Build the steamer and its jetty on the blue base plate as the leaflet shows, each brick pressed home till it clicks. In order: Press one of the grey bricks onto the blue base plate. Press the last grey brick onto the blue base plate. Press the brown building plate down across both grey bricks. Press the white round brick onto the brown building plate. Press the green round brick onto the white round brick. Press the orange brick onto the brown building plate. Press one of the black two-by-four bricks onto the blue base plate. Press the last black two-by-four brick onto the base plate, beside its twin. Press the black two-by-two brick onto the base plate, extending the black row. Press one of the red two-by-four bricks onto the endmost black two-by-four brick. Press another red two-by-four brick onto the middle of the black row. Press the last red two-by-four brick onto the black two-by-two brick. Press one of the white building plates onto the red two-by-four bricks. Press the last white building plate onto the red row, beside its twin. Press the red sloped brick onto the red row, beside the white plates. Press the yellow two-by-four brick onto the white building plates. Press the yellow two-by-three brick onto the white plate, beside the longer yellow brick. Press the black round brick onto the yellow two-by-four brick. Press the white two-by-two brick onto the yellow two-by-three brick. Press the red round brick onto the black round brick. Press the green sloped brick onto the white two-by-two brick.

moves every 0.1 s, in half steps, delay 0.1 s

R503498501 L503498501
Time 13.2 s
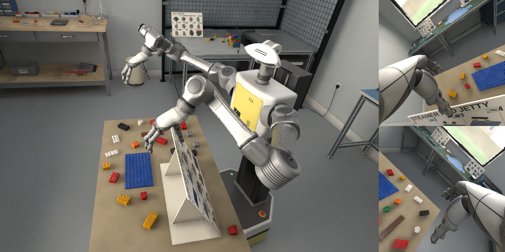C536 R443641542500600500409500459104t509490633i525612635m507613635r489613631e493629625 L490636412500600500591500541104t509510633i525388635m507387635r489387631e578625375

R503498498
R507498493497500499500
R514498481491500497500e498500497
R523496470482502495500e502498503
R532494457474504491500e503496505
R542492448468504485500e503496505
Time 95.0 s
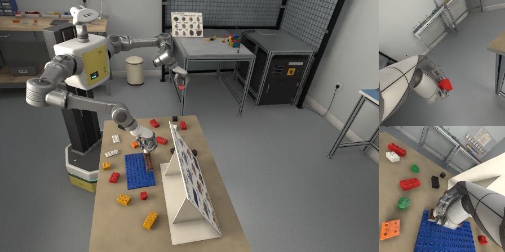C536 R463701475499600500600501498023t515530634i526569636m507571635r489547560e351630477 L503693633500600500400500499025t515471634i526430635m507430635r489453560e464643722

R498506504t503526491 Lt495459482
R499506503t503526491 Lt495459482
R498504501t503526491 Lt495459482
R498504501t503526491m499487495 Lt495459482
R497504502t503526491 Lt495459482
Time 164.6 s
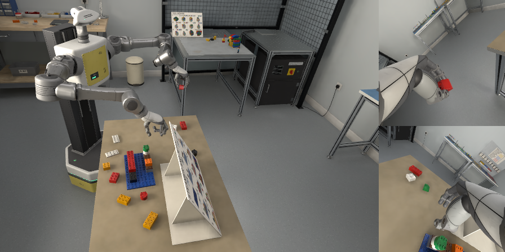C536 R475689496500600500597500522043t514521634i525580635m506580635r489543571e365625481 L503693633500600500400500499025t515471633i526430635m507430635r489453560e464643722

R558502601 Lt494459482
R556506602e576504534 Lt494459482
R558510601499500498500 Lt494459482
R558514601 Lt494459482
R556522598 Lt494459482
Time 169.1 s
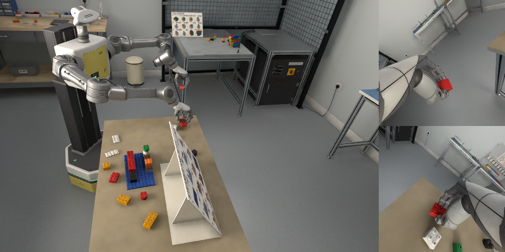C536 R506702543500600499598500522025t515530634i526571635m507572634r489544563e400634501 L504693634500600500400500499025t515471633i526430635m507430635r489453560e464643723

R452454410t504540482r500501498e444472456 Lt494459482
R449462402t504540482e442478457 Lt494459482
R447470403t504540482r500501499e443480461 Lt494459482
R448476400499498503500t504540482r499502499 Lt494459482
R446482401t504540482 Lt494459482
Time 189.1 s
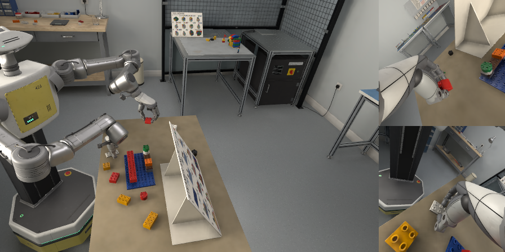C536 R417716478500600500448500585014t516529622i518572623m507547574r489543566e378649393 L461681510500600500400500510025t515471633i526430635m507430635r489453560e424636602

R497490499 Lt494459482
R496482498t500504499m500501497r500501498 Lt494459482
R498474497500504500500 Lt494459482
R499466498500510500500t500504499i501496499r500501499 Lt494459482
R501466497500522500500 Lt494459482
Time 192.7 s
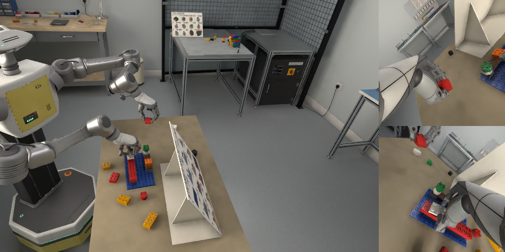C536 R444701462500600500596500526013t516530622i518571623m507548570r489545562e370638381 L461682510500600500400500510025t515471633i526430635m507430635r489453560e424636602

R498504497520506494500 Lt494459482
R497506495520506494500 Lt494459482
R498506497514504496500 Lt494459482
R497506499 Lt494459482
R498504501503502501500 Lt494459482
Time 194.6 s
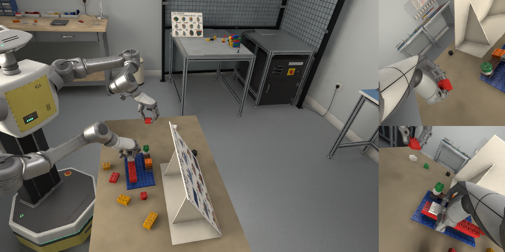C536 R444704462504599513598493521013t516531622i521571623m507548569r489546562e365647377 L461681510500600500400500510025t515471633i526430635m507430635r489453560e424636602

R497528499t502522493 Lt494459482
R497528499t502522493i501478490 Lt494459482
Rt502523492 Lt494459482
Rt502523492 Lt494459482
Rt502523493 Lt494459482
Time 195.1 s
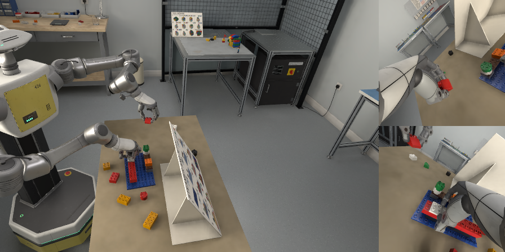C536 R445705462504599514598493521013t516530622i521571623m507548568r489546560e365648377 L461681510500600500400500510025t515471633i526430635m507430635r489453560e424636602

R496518501t501516496i500484494 Lt494459482
R496508501t500505499i499495499 Lt494459482
R497502499t500499500i500500501 Lt494459482
R496500498i501501500 Lt494459482
R494498499t500499500 Lt494459482
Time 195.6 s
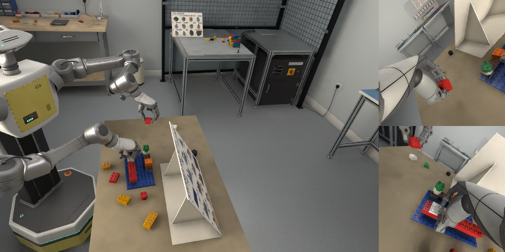C536 R445705462504599513598494521015t516529622i521571623m507548568r489546560e366648377 L461682510500600500400500510025t515471633i526430635m507430635r489453560e424636602

R496486501498498501500t500499500i500502500 Lt494459482
R493472504496498501500t500496500i500504500 Lt494459482
R481464522494496502500t499493500i498508501m500499504r500499504e516462513 Lt494459482
R464468543494494502500i497507501m500499507r500497507 Lt494459482
R446478567494492502500m500499508r500497507 Lt494459482
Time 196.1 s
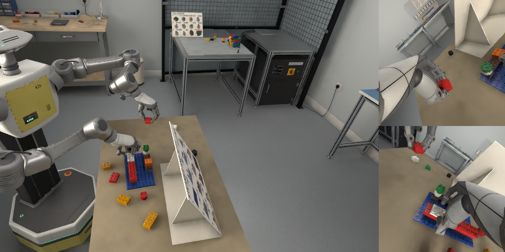C536 R441699466502599510597495524024t515523622i519579623m507547572r489545564e368642379 L461681510500600500400500510025t515471633i526430635m507430635r489453560e424636602

R435490582494490502500i498501500m500500507r500499506 Lt494459482
R430500590494488502500r500500504 Lt494459482
R429506588496488501500i499500500m500500503r500500503e541502550 Lt494459482
R429510588496488501500 Lt494459482
R431512584494490502500 Lt494459482
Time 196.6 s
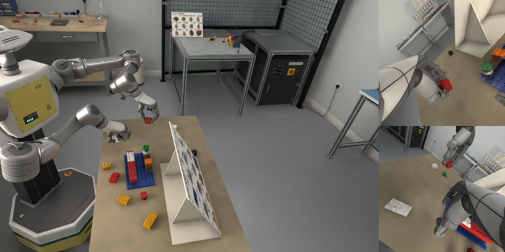C536 R424700488501600505594497533026t515521622i517580624m507547580r489543571e377642390 L461682510500600500400500510025t515471633i526430635m507430635r489453560e424636602

R439512577494490502500 Lt494459482
R447516564496492501500 Lt494459482
R459520547496492501500 Lt494459482
R472522531496494501500 Lt494459482
R485514517 Lt494459482
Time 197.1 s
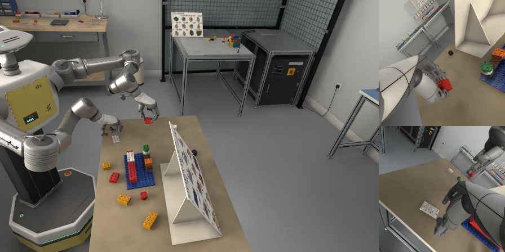C536 R412704503500600500592500540026t515521622i517580624m507547580r489543571e384646403 L461681510500600500400500510025t515471633i526430635m507430635r489453560e424636602

Lt494459482
Lt494459482
Lt494459482
R500500500 Lt494459482
R506512508 Lt494459482
R511524517 Lt494459482
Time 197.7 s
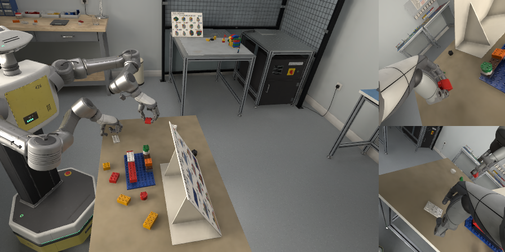C536 R412705504500600500592500540026t515521622i517580624m507547580r489543571e385648405 L461681510500600500400500510025t515471633i526430635m507430635r489453560e424636602

R511534517e506520520 Lt494459482
R509534511 Lt494459482
R503532505500502500500 Lt494459482
R498530501 Lt494459482
R497522499 Lt494459482
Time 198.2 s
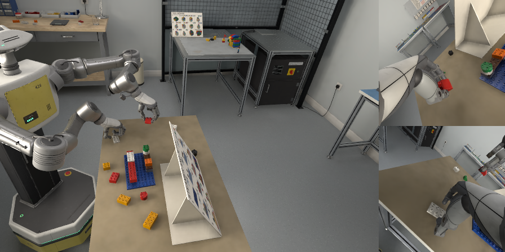C536 R415714507500600500592501540026t515521622i517580624m507547580r489543571e386653408 L461682510500600500400500510025t515471633i526430635m507430635r489453560e424636602

R496512498 Lt494459482
R497504499 Lt494459482
Lt494459482
Lt494459482
Ri499501500 Lt494459482
Rt500502500i500498500 Lt494459482
Rt501505500i501496500 Lt494459482
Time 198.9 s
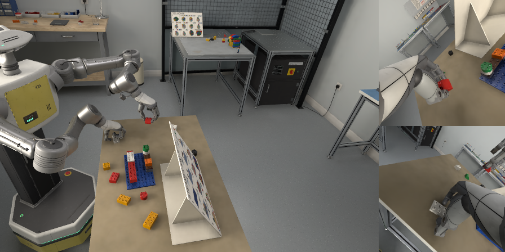C536 R415716507500600500592500539025t515522622i517579623m507547580r489543571e385655408 L461681510500600500400500510025t515471633i526430635m507430635r489453560e424636602

Lt494459482
Rt501504500i501496500 Lt494459482
Rt501504500i500496500 Lt494459482
Rt501504501i500496501 Lt494459482
Rt501504501i500496501 Lt494459482
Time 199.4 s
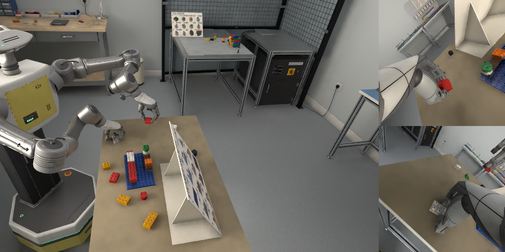C536 R415716507500600500592500539015t516528622i518573623m507547580r489543571e385655408 L461681510500600500400500510025t515471633i526430635m507430635r489453560e424636602

Rt500499500i500499500 Lt494459482
Rt500502499i500498499 Lt494459482
Rt500504498i500496498m500500497r500500497 Lt494459482
R496498498t500505499 Lt494459482
Rt500505499m500500496r500500497 Lt494459482
R499498498t500504499i501496499m500500497r500500497 Lt494459482
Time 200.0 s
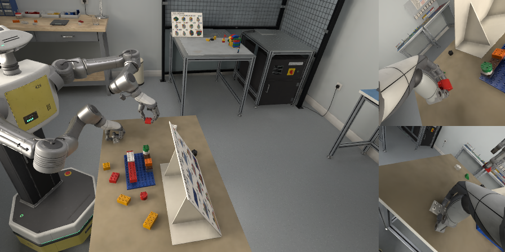C536 R414716507500600500592500539013t516530622i518572623m507547577r489543568e385655408 L461681510500600500400500510025t515471633i526430635m507430635r489453560e424636602

Rt500504499m500500497r500500497 Lt494459482
Rt500504499m500500497r500500497 Lt494459482
R497496499t500504499m500500497r500501497 Lt494459482
R497490499 Lt494459482
R497482499t500504499m500501497r500501498 Lt494459482
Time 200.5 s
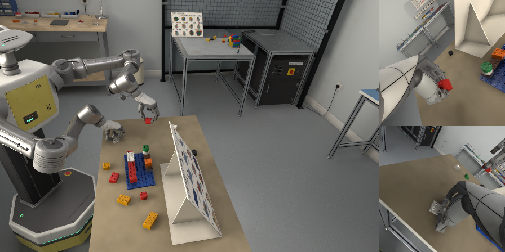C536 R415716507500600500592500539013t516530622i518571623m507547572r489544563e385654408 L461681510500600500400500510025t515471633i526430635m507430635r489453560e424636602

R499470498 Lt494459482
R501460494t500504499i500496499r500501499 Lt494459482
R510450476499502498500 Lt494459482
R522448454500504500500 Lt494459482
R535450431500506500500e473454438 Lt494459482
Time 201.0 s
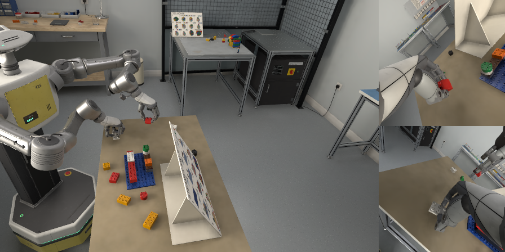C536 R417706503500600500592500538013t516530622i518571623m507548570r489545562e384647404 L461681510500600500400500510025t515471633i526430635m507430635r489453560e424636602

R543458413500506500500e467454433 Lt494459482
R549468404500506500500 Lt494459482
R551474403500506500500 Lt494459482
R553480402500506500500 Lt494459482
R551484403500506500500 Lt494459482
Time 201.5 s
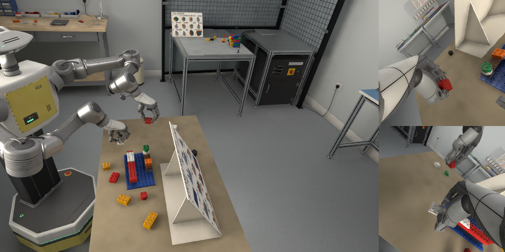C536 R430698479500600500594500533013t516530622i518571623m507548570r489545562e374638387 L461681510500600500400500510025t515471633i526430635m507430635r489453560e424636602

R551490401499506498500e459482450 Lt494459482
R551492401499506498500e463484460 Lt494459482
R549496404502506499500e466490463 Lt494459482
R545500412502506499500 Lt494459482
R540504423 Lt494459482
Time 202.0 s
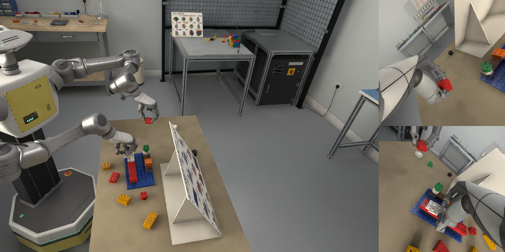C536 R444696455500600500596500528013t516530622i518571623m507548570r489545562e365635376 L461681510500600500400500510025t515471633i526430635m507430635r489453560e424635602

R531510438499504498500 Lt494459482
R520516458 Lt494459482
R509520477 Lt494459482
R503514491500502500500 Lt494459482
Lt494459482
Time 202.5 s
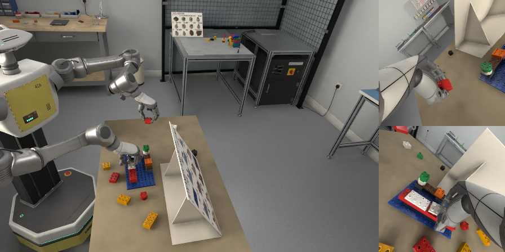C536 R449701445500600500596500526013t516530622i518571623m507548570r489545562e363637374 L461681510500600500400500510025t515471633i526430635m507430635r489453560e424635602

Lt494459482
Lt494459482
Lt494459482
Lt494459482
R496498501 Lt494459482
Lt494459482
Lt494459482
Lt494459482
